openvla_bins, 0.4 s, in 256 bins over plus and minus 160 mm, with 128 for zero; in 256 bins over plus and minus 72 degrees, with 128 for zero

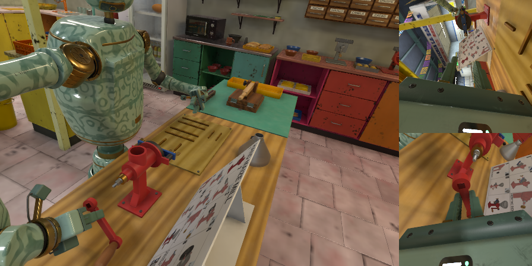R -260 207 567, 30 8 95, 87 -44 -24, 17. L -28 -125 1119, -17 49 -85, 29 85 44, 34. Base. Camera 622, 10 -85 -51

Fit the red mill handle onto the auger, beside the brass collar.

137 127 136 144 131 152 0 128 128 128 128 128 128 79 128 128 128
